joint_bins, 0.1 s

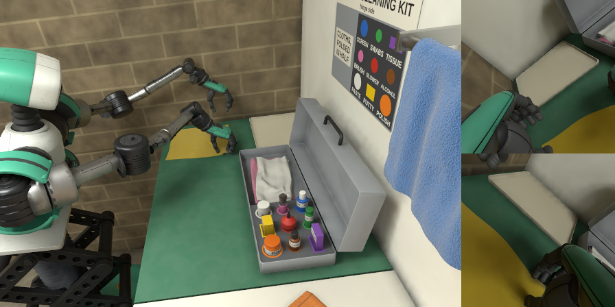R joints 95 -24 -90 33 -129 68 -112, 632 194 16, -2 2 -100, 100 -6 -2, 26, tips 16 25 125, 21 65 126, 4 68 126, -12 64 122, -27 67 109. L joints 73 48 -34 74 62 -76 -2, 674 358 113, 0 -2 -100, -98 22 -1, 40, tips 15 -19 124, 21 -74 125, 4 -74 125, -13 -74 121, -27 -77 109. Torso joints 167. Base. Camera 432 -885 707, 17 82 -55, 96 -27 -10

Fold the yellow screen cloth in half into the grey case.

128 128 128 129 128 128 129 22 128 126 128 128 127 128 128 126 128 128 126 128 128 127 128 128 128 128 129 128 128 128 107 128 128 128 128 128 128 128 128 128 128 128 128 128 128 128 128 128 128 128
